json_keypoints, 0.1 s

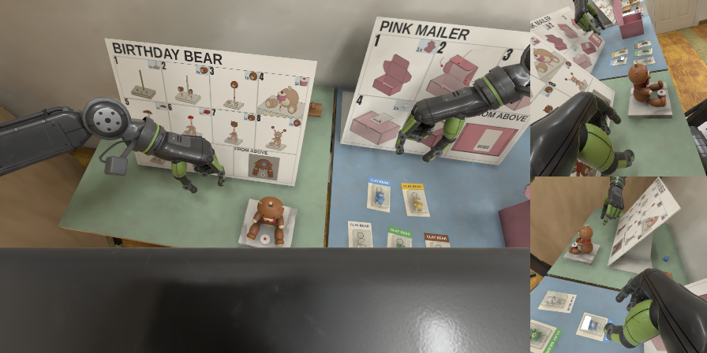R 336 -304 162, -40 10 -91, 33 94 -5, 22, tips 15 21 125, 15 73 125, 7 43 74, -10 41 66, -21 39 59. L 291 126 99, -32 -15 -94, -24 97 -7, 28, tips 15 -17 124, 15 -77 125, 6 -44 75, -10 -40 66, -21 -39 60. Base. Head 0 66. Camera 81 -1 612, 41 0 -91, 0 -100 0
{"right": {"points": [384.4, -315.9, 270.7, 329.0, -323.9, 162.5, 342.8, -284.5, 160.6], "thumb": [14.7, 21.4, 124.8], "index": [14.9, 73.0, 125.4], "middle": [6.6, 43.4, 74.4], "ring": [-9.8, 40.6, 66.2], "little": [-21.5, 39.3, 59.4]}, "left": {"points": [328.8, 143.6, 211.8, 284.8, 149.6, 97.7, 296.6, 102.8, 101.0], "thumb": [14.7, -16.7, 124.5], "index": [15.3, -76.7, 125.5], "middle": [6.4, -43.6, 74.7], "ring": [-9.8, -40.3, 66.3], "little": [-21.4, -39.0, 59.9]}, "base": [0.0, 0.0, 0.000], "head": [0.000, 1.150]}

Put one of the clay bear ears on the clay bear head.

{"right": {"points": [419.4, -272.3, 267.2, 363.9, -278.5, 159.5, 380.9, -247.8, 154.8], "thumb": [14.7, 26.4, 124.8], "index": [14.9, 68.0, 125.4], "middle": [6.6, 43.4, 74.5], "ring": [-9.8, 40.6, 66.3], "little": [-21.3, 39.3, 59.4]}, "left": {"points": [329.3, 143.7, 211.7, 285.3, 149.6, 97.6, 297.0, 103.0, 100.9], "thumb": [14.7, -16.9, 124.5], "index": [15.3, -76.7, 125.4], "middle": [6.0, -44.3, 74.4], "ring": [-9.8, -40.4, 66.4], "little": [-21.1, -39.1, 60.6]}, "base": [0.0, 0.2, 0.000]}
